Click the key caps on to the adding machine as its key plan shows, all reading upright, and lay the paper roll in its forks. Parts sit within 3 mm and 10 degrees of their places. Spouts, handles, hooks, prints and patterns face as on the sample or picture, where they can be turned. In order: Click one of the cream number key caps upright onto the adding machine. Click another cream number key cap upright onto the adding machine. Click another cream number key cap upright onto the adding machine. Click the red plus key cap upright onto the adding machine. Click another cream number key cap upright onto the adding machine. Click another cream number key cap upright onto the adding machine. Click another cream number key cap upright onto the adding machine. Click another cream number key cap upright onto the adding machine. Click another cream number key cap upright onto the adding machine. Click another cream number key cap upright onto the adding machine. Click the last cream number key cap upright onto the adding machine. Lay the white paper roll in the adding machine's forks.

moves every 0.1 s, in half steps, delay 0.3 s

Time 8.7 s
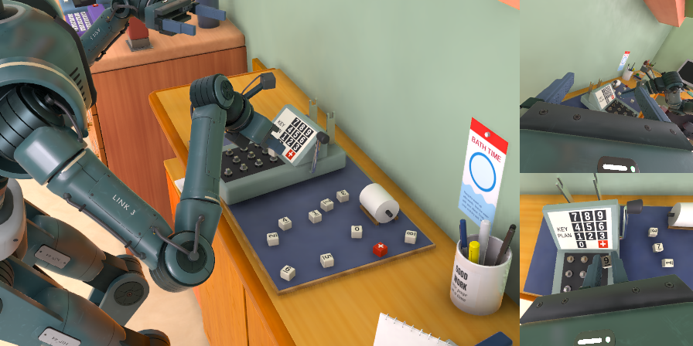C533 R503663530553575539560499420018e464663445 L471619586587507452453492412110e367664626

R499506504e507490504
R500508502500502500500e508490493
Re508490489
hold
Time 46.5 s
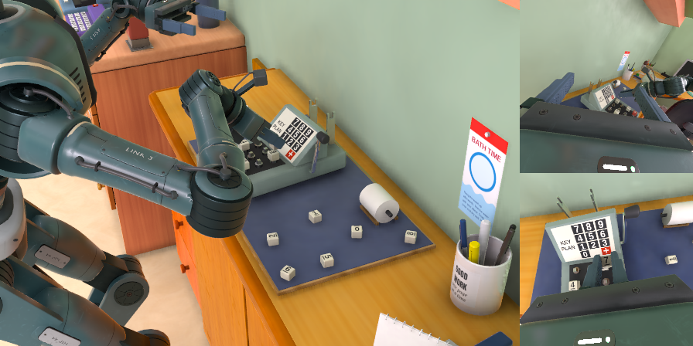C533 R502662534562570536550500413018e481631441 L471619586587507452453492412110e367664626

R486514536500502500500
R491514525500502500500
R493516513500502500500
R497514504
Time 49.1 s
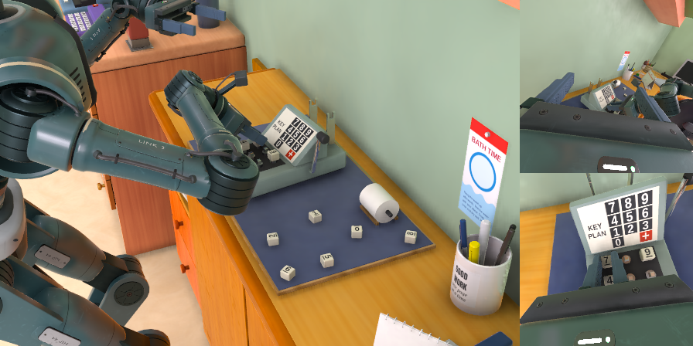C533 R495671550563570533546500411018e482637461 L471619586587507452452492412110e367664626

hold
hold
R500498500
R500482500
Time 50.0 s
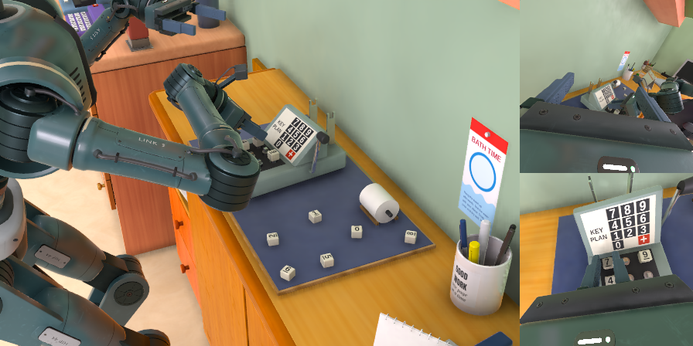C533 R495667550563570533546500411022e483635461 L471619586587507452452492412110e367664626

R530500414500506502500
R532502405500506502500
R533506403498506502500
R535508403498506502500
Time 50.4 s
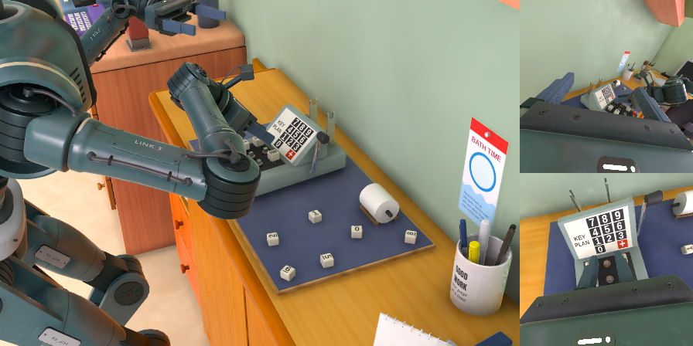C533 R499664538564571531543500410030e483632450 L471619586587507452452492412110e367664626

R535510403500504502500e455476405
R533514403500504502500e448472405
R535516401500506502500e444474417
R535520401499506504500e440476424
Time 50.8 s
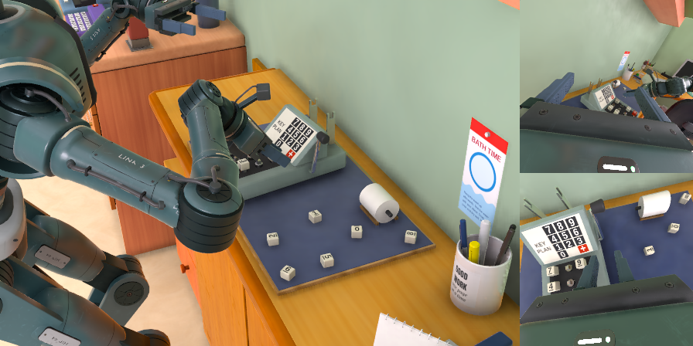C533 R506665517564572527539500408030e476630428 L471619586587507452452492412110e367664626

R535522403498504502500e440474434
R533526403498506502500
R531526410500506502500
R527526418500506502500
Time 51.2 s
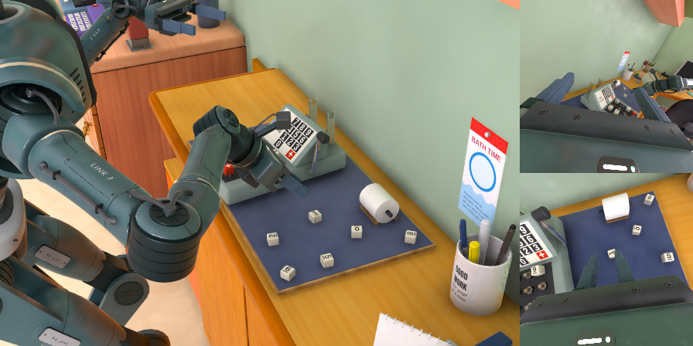C533 R513668495563573525536501407030e464624409 L471619586587507452452492412110e367664626

R522522433500506502500
R519520449500504502500
R513518468500504502500
R506514483
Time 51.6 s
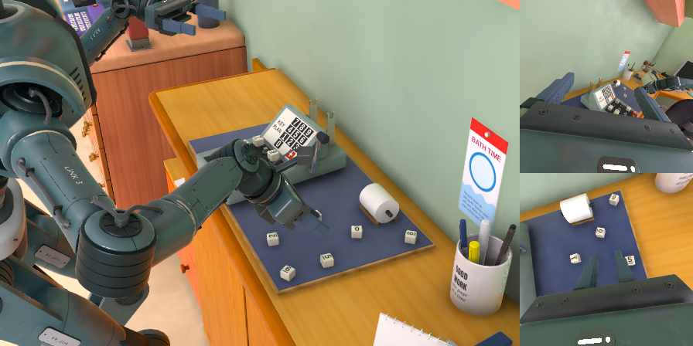C533 R520674475563574522532500405030e452619398 L471619586587507452452492412110e367664626

R502510492
R500508498
hold
hold
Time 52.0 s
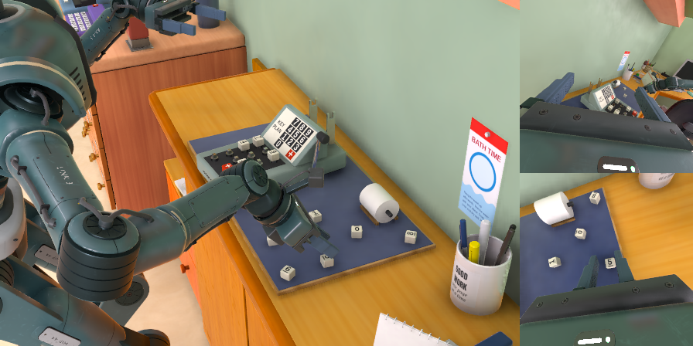C533 R523677468563575520530501404030e449618396 L471619586587507452452492412110e367664626

hold
R500512500
R500522500
R500524500
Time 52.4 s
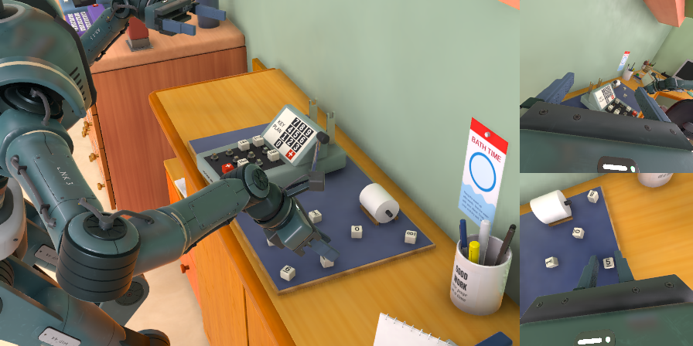C533 R523678467563575520529501404030e449618396 L471619586587507452452492412110e367664626

R500518500
hold
hold
R500500500
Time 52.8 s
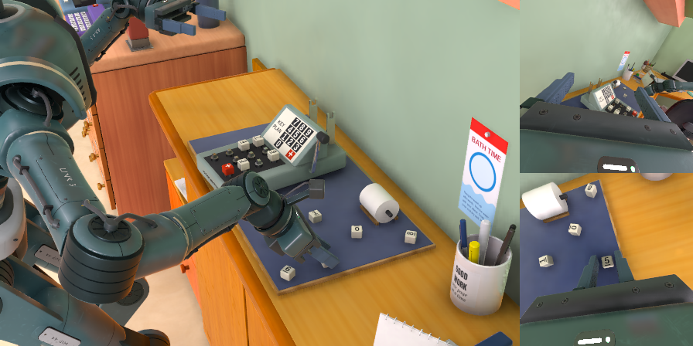C533 R523683467563575520529501404030e450619396 L471619586587507452452492412110e367664626

R500500500498498500491
hold
R500500500500500500491
R500500500502500500491
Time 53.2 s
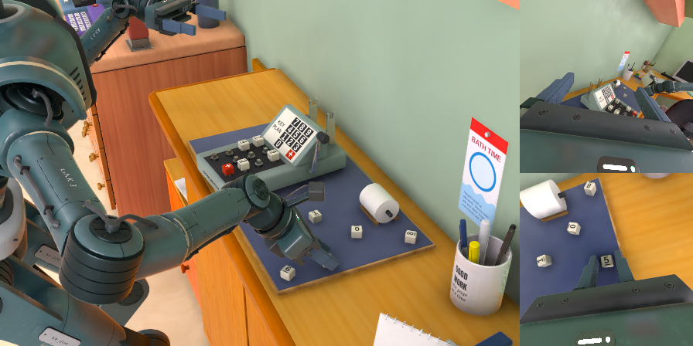C533 R523683467563575520530500404029e450620396 L471619586587507452452492412110e367664626

hold
hold
R500500500500500500492
hold
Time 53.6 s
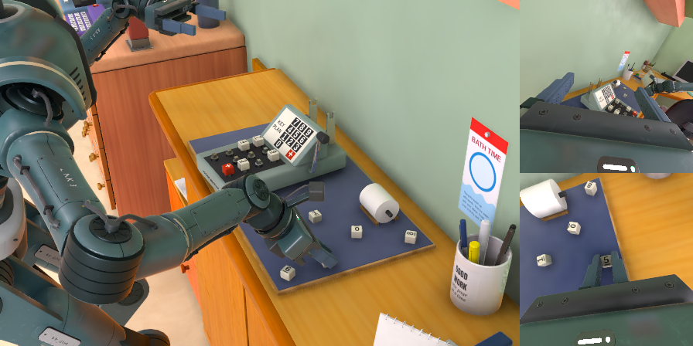C533 R523683467563575520530501405018e450619396 L471619586587507452452492412110e367664626

hold
R500482502
R497464504
R492460517
R485464534500498500500
R476468554500496500500
R468470573500494500500e537508526
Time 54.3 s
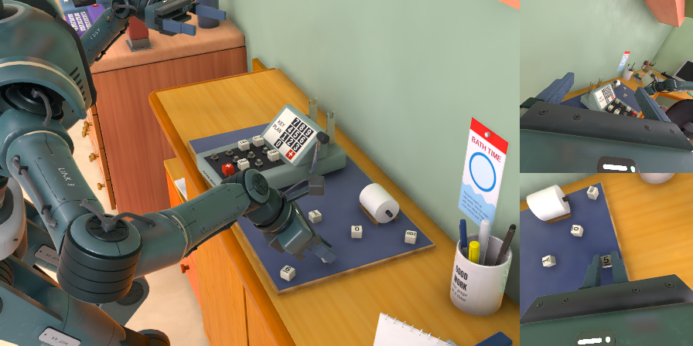C533 R523679467563575520530501405018e449618396 L471619586587507452452492412110e367664626

R462472586500494500500
R458474595500494500500
R455478597500494500500
R456482595500494500500
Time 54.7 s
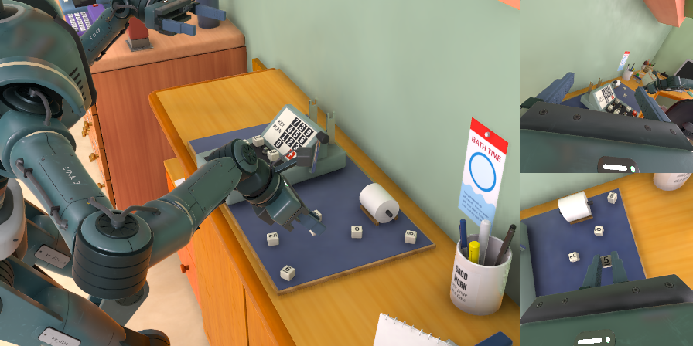C533 R518672479562575522533501406018e454619399 L471619586587507452452492412110e367664626

R455486597500494500500
R457488599500494500500e560522592
R457490597500494500500
R457494597500494500500
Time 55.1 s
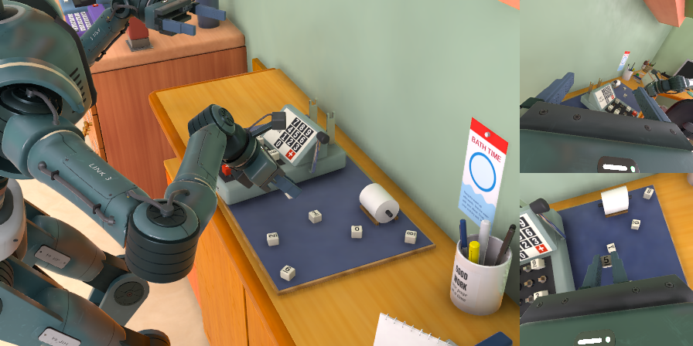C533 R508667500561575525537500407018e467625412 L471619586587507452453492412110e367664626

R459498589500494500500
R463500580500494500500
R470502567502494500500
R477502550
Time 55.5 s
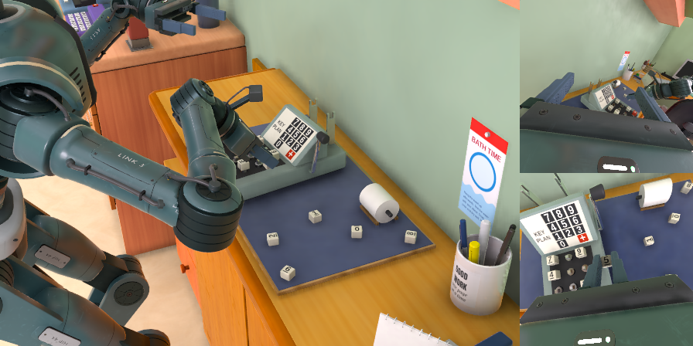C533 R498665521560575527541500409018e479630433 L471619586587507452453492412110e367664626

R485504532500496500500e505502534
R492506517e505496517
R496506507
R500506502
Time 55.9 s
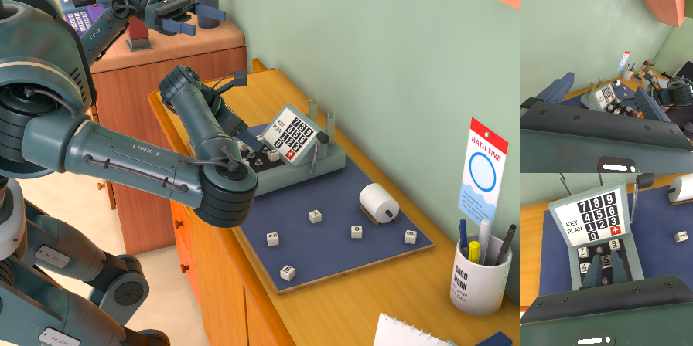C533 R492665536559575530544501410018e482634450 L471619586587507452453492412110e367664626

hold
hold
hold
R500504500
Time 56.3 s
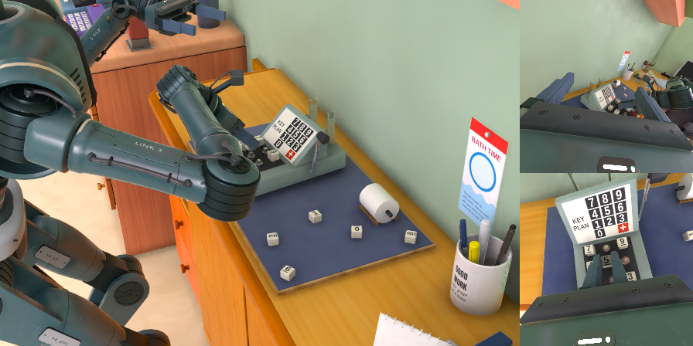C533 R491666539559575531546500411018e483634452 L471619586587507452452492412110e367664626

R498510500
R500512498
R500510500
R500510500
R500514500
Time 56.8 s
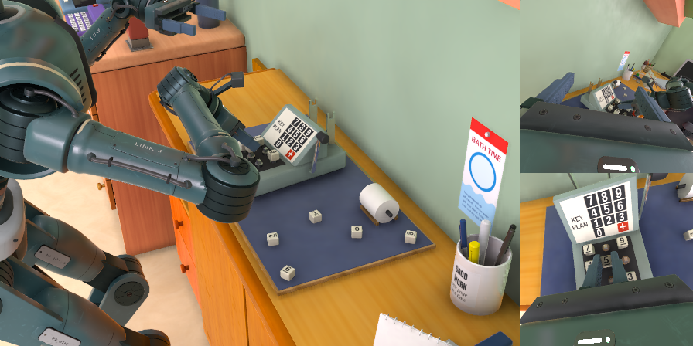C533 R491668538559575530546500411018e483634452 L471619586587507452452492412110e367664626

R500516500
R498516500
R498518500
hold
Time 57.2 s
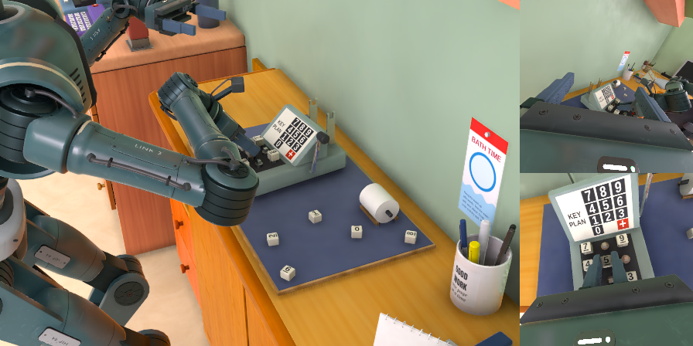C533 R491670538559575530546500411018e482636451 L471619586587507452452492412110e367664626

R500514500
R500508500
R500504500
R500498500
hold
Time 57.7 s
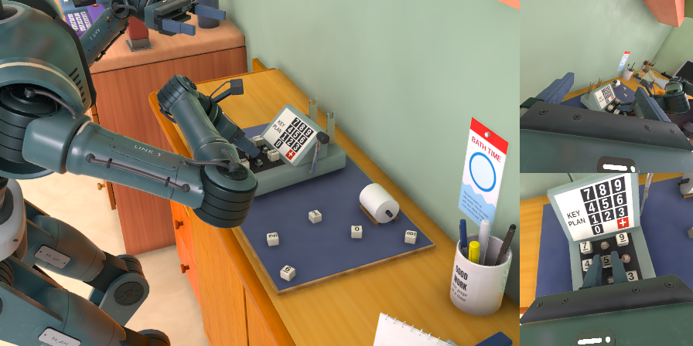C533 R491671538560574531545500411018e482636451 L471619586587507452452492412110e367664626

hold
R500496500
hold
hold
R500494500500500498510
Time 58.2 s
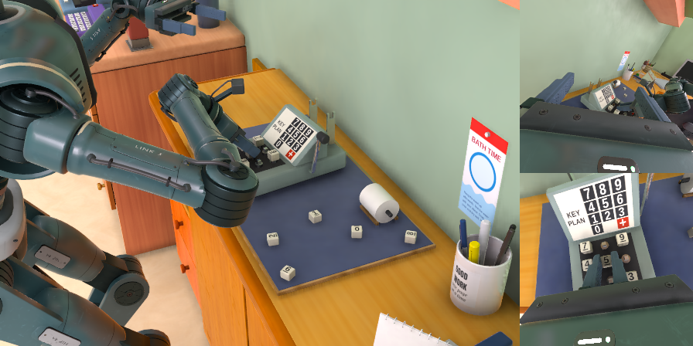C533 R491671538559575530545500411018e482636451 L471619586587507452452492412110e367664626

R500494500500500498504
hold
hold
R500492500
R498474500
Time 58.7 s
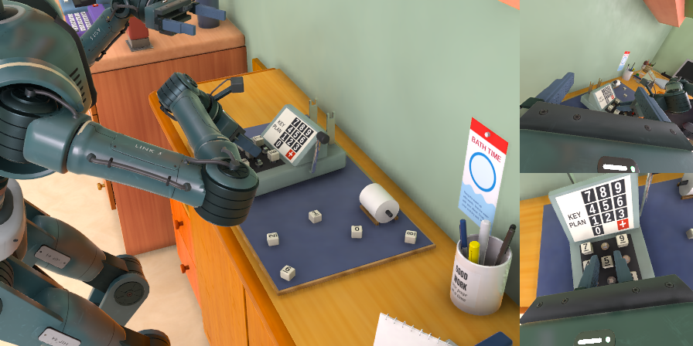C533 R491670538559574530545500411023e482636452 L471619586587507452452492412110e367664626

R506468493500502500500
R516478481500506502500
R532488466500512502508
R545492452500516500500
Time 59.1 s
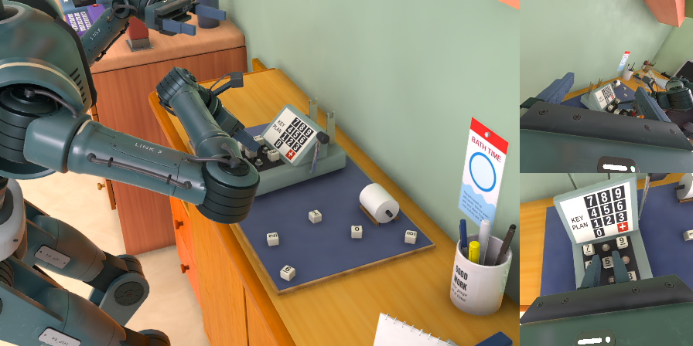C533 R491666538559574530545500411022e483634452 L471619586587507452452492412110e367664626

R553498442500516500500
R559502433500518500500e486486438
R564506430500518500500e484484439
R566508428500518500500e480488439
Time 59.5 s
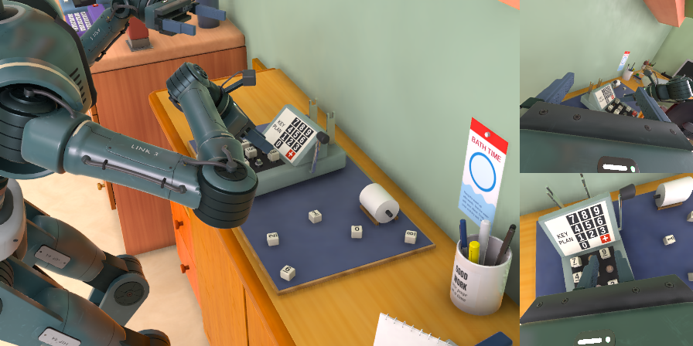C533 R497664531561575525538500407030e482632446 L471619586587507452452492412110e367664626

R564514428500518500500e478492446
R564518428500518500500
R564522428500516500500
R566524428500518500500
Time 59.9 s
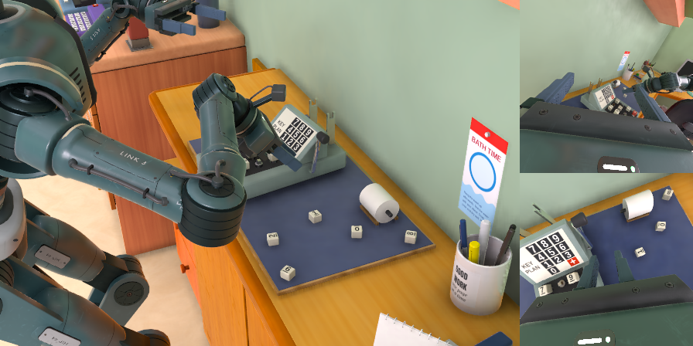C533 R511665516564575517525501403030e479629432 L471619586587507452452492412110e367664626

R561528431500518500500
R558528437498518498500
R548526447498518498500
R538524457500518500500
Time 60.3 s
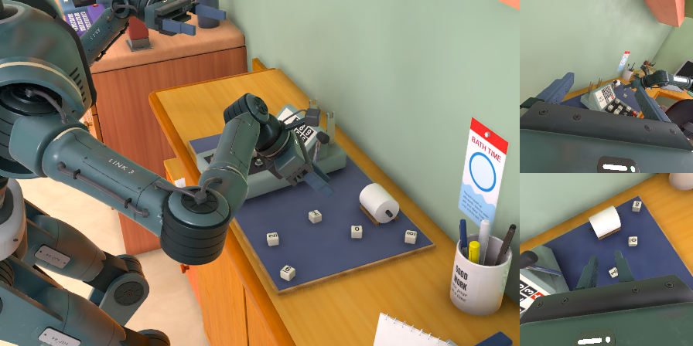C533 R525669500565575508512501401030e474629423 L471619586587507452452492412110e367664626

R527520469500514500500
R516516481500510500500
R508512491
R502508498
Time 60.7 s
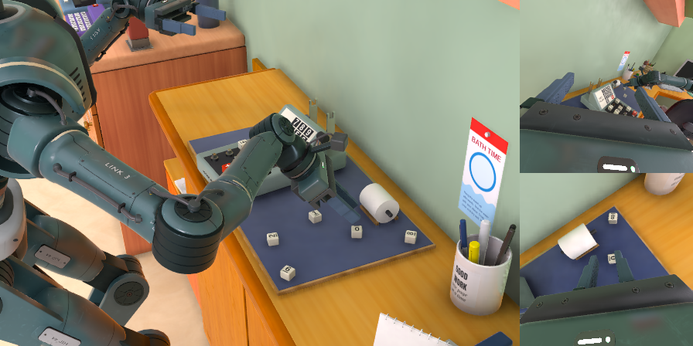C533 R537676487566575498497500400030e472630420 L471619586587507452452492412110e367664626

R500506500
hold
hold
hold
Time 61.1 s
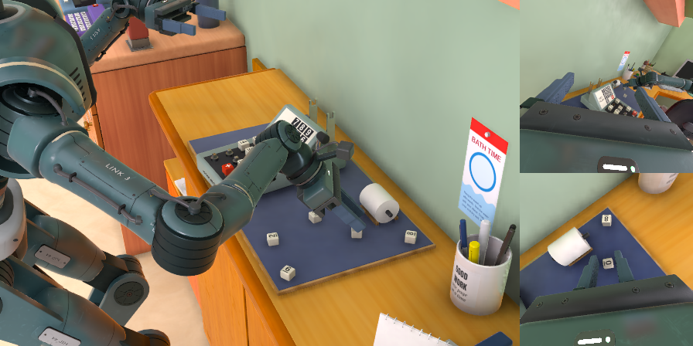C533 R539678485566575496494500400030e471631420 L471619586587507452452492412110e367664626

R500512502e502500502
R500522502e503500505
R500522500
R500518500
hold
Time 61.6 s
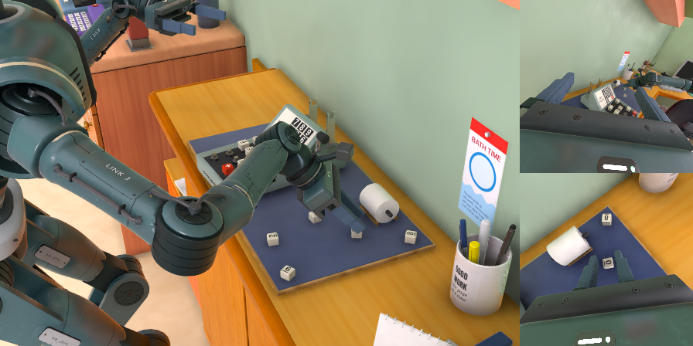C533 R539680485566575496494500400030e471631420 L471619586587507452452492412110e367664626

hold
R500502498500502500491
hold
R500500500500500500500
